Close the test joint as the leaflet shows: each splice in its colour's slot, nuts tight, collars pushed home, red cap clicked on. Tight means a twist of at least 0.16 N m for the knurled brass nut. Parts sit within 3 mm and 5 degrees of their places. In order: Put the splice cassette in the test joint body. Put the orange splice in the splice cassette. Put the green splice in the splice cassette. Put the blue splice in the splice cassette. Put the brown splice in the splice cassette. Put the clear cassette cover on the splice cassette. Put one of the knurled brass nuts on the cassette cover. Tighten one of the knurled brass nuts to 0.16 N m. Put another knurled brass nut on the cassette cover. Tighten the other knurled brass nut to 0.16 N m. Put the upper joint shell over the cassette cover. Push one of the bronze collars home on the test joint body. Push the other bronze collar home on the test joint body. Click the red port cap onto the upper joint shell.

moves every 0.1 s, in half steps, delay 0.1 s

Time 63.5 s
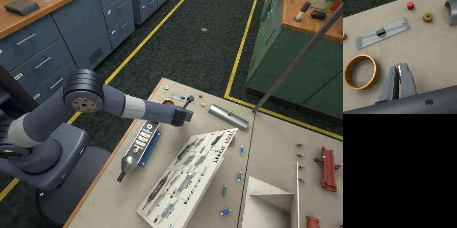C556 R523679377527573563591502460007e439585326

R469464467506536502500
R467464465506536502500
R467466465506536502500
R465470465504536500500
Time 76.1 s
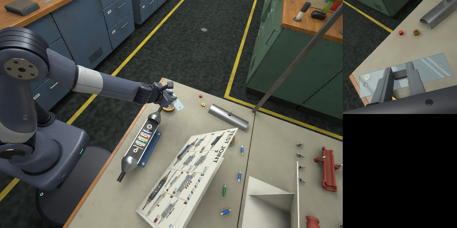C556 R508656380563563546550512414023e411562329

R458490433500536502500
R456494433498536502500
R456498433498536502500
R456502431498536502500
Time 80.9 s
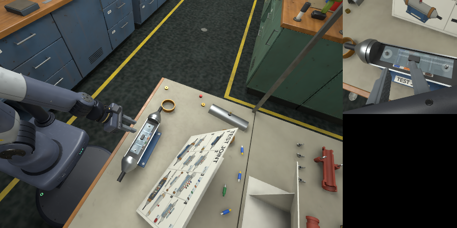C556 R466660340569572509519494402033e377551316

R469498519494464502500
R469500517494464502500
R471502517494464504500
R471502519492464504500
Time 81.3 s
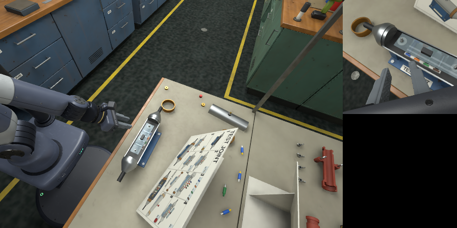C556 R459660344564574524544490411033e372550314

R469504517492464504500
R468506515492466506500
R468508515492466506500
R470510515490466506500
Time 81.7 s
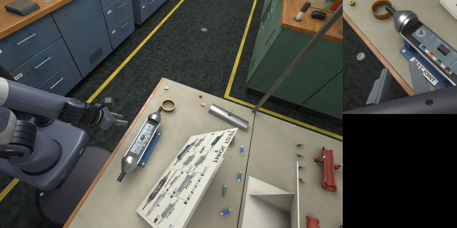C556 R452661348553578535567487426033e370550313

R476510511492472506500
R484508507494480506500
R492504502
hold
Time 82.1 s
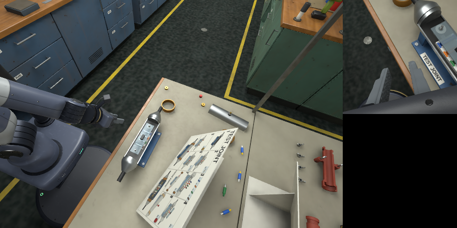C556 R448663351543582539580487441033e371550314

hold
hold
R500500500500498500500
R502500500
hold
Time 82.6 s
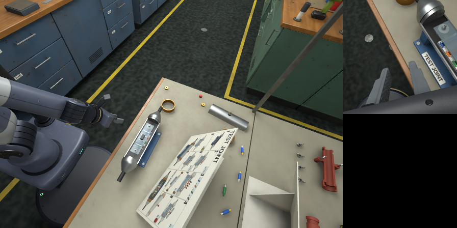C556 R448663351542582540580487442033e371550314

hold
R500500498
hold
hold
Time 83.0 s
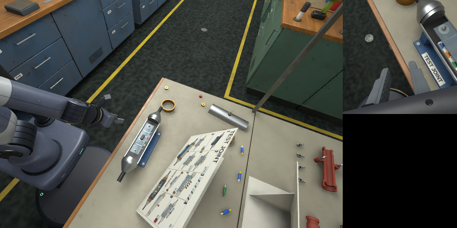C556 R448664351542582540580487442033e372550314

B500505499
B499515496
B498526492
B497536489
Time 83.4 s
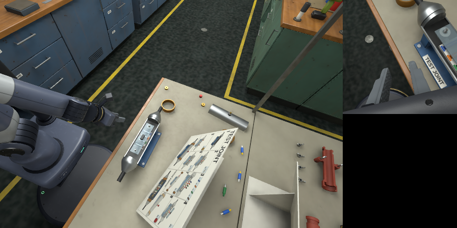C556 R450663355543582539579487441033e373550319

B497544487
B497552485
B497559483
B497563481
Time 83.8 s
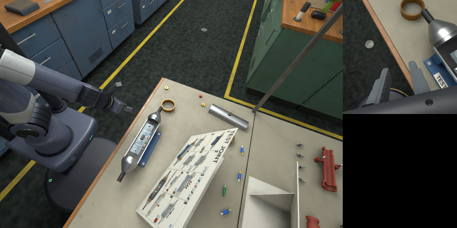C556 R458663372544582537577487437033e380550340

B496566481
B496567481
B496567480
B497565480
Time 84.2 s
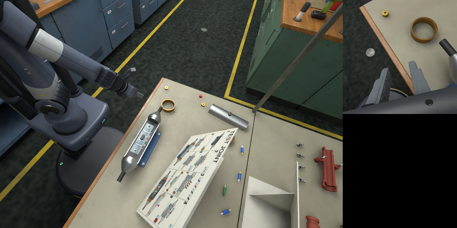C556 R470664393546582534573487433033e390550366

B497560482
B497554484
B497547486
B497539489
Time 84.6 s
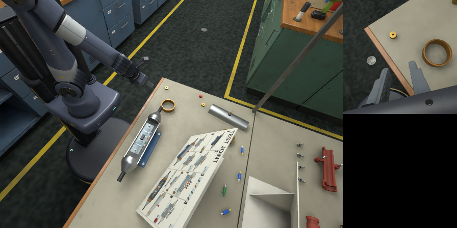C556 R482664410548582532569487429033e400550387

B498529492
B499519494
hold
hold
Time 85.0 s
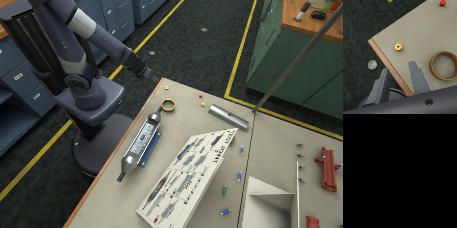C556 R486664417549582531568487428033e403550394

hold
hold
hold
hold
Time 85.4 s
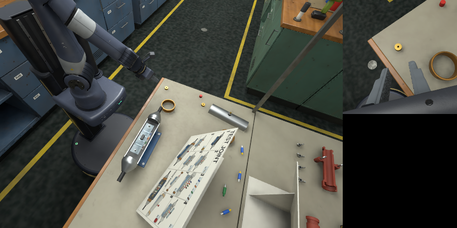C556 R486664416549582531568487428033e404550394

R525496494496490501500
R555494488492480502500
R574498484491472504500
R581504484489468506526
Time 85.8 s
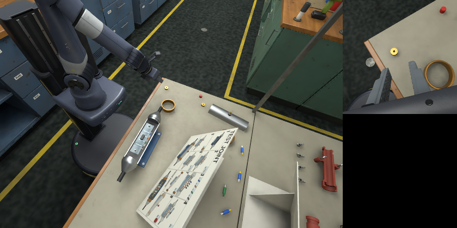C556 R496663415543584533577485438033e413551394

R582510484487466507500
R578514483487466507500
R574516482487464505500
R572518482485466505500
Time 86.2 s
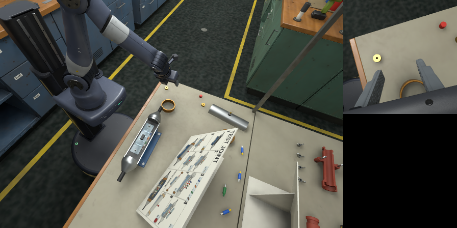C556 R513666411529589535591485463059e434557393

R570520483483468506500
R568522483483468506500
R568526483483466506500
R568526483483468506500
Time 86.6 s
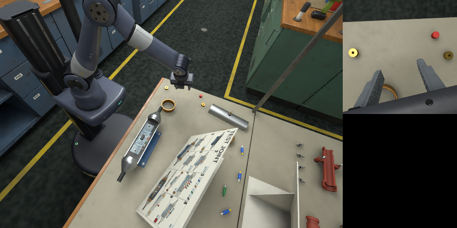C556 R529671408516594529598486489059e451566392

R568526483481470506500
R566526481481470506500
R564528482479472505500
R562528482479474505500
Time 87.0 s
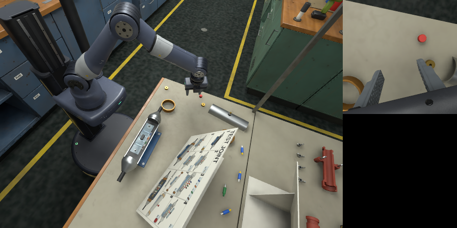C556 R544678404506598517599492513059e466578394

R560526483479476505500
R555526482480480504500
R544522486484484501500
R531516491488488501500
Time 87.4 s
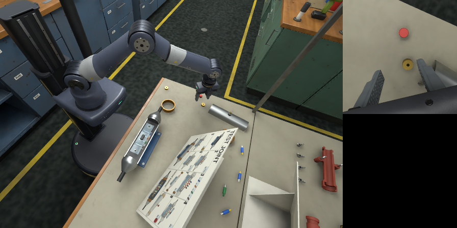C556 R556684401501600503596498529059e477592396

R517506494
hold
hold
hold
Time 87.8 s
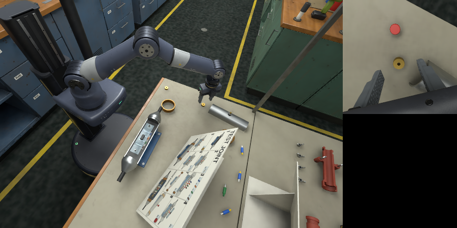C556 R559685401501600500595499532059e479596396

hold
hold
R496498501
R496496501
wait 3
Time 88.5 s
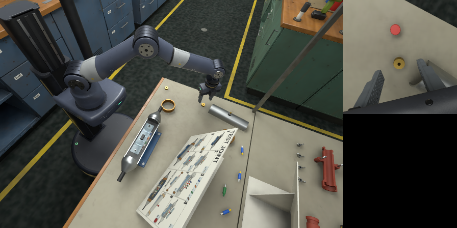C556 R558684401501600500595499532059e479595396

R495524495498500500484
R494546493
R497548495
R499534496500500500500
R498518498
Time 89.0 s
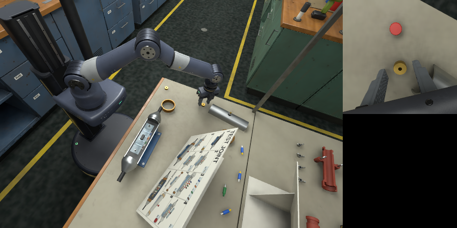C556 R558693400500600500595500532043e481599396

hold
hold
R498498500500500500474
hold
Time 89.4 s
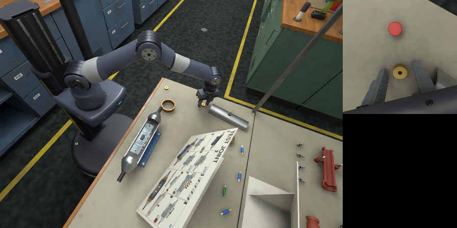C556 R558694400500600500595500532042e481600396

hold
hold
hold
hold
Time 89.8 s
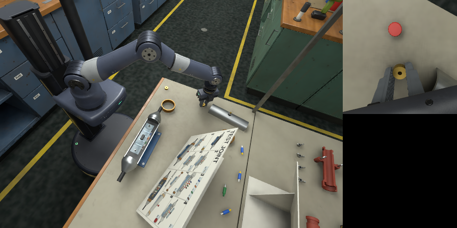C556 R558694400500600500595500532021e481600396

hold
R498490498500500500494
R498480498
R498466498
R498458500
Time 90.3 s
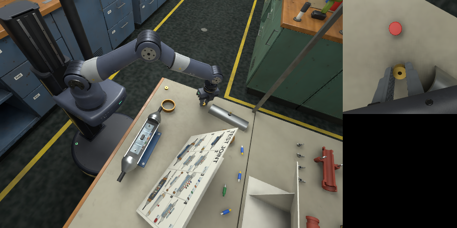C556 R558691400500600500595500532021e480598396

R498460500
R496470501
R498480498
R498492498
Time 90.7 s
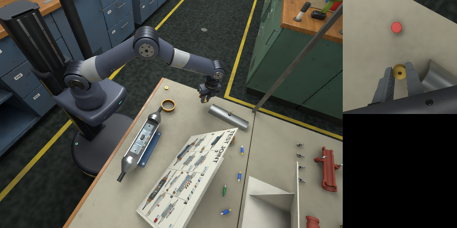C556 R558684400500600500595500532021e479595396

hold
hold
R483492487500490500500
R465484473500480502500
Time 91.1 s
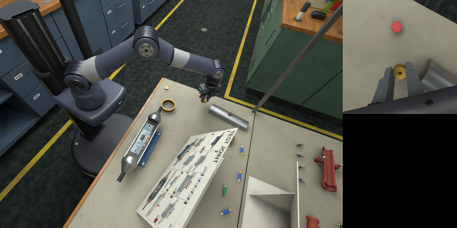C556 R557684399500600499594501535021e478594396

R452476459501472504500
R445474455501468506500
R442472451501466506500
R440472450501464504500
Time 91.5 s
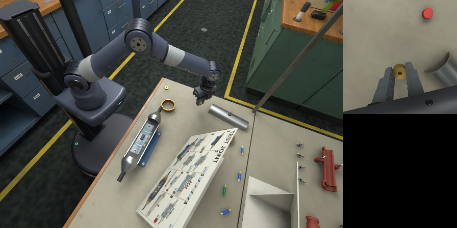C556 R546679389497600500583503555021e471584391

R437472448503464503500
R437472448503464503500
R437470446502464502500
R437472444502466500500
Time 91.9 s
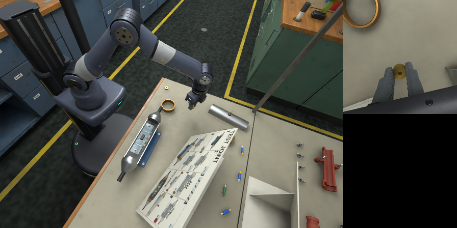C556 R533673378495600501565503576021e462575386

R434472443502466500500
R432472443502464500500
R430472442502464500500
R429474440500464498500
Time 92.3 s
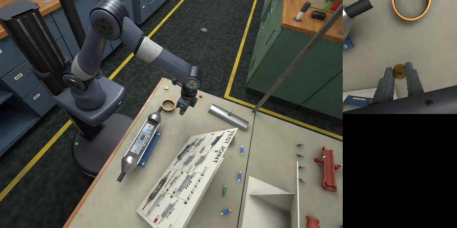C556 R519668365496600501542500591021e450566381

R431476439500464498500
R427476436500464498500
R424480435500464498500
R422482433499464496500
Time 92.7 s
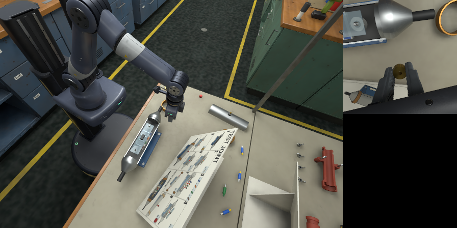C556 R503663351498600501516500599021e438560378

R424486433499466496500
R421488431498468498500
R421494431498468498500
R419500430498468498500
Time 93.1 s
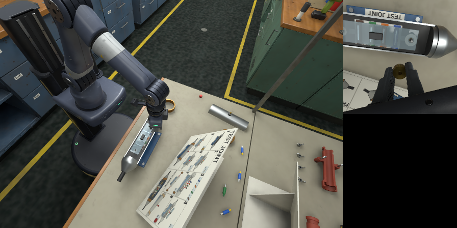C556 R487661336501600500491500600021e427556376

R422510433498470500500
R427516436498470502500
R439520448501474504500
R457518462500474502500
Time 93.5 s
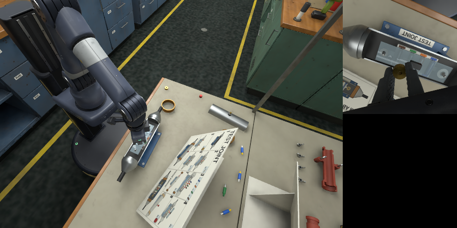C556 R471664323501600500470500595021e423556371

R477510480500448502500
R492504493500416502500
R500500500500402500500
R500498500500396500500
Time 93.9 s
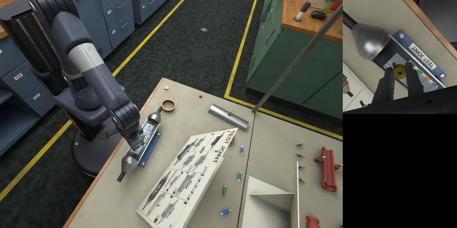C556 R469666320500600500424500565021e422557370

R498498500500398500500
R498500500500398500500
R500500500500398500500
R500498500500404500500
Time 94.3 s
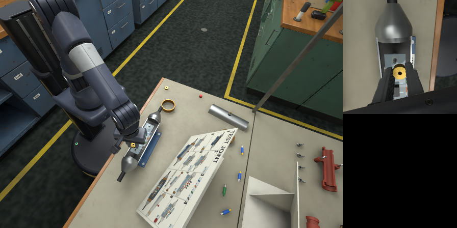C556 R469666320500600500400500494021e422557370

R498498500500440500500
R498500500
hold
R500500500500500500500
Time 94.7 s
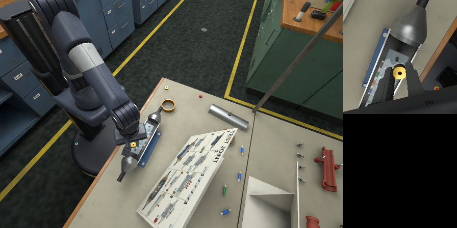C556 R469666320500600500405499468021e422557370

R500500500
R503506493500498498500
R506514489502498498500
R506518489
R504514491
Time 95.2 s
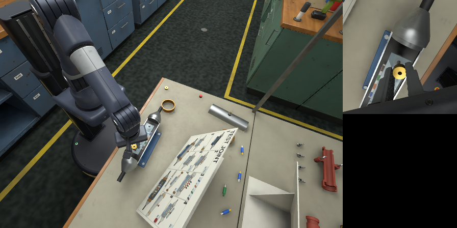C556 R470668318500600501406501467021e424558367

R501510496
R498508500
R498508502
R498508500
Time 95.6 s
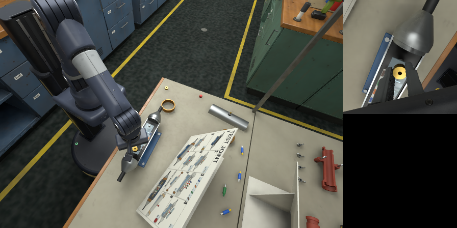C556 R470671318500600500405501467021e425559366

hold
hold
R498502500500546500500
R498502500500592500500
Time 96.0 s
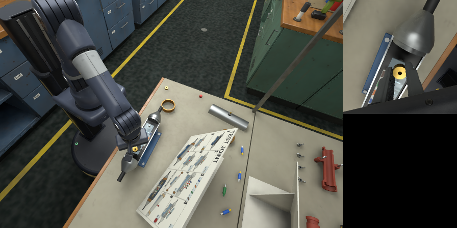C556 R470671318501600500402501480021e425559366

R498502500500608502500
R498502500500610502500
R498502500500612500500
R500502500500612500500
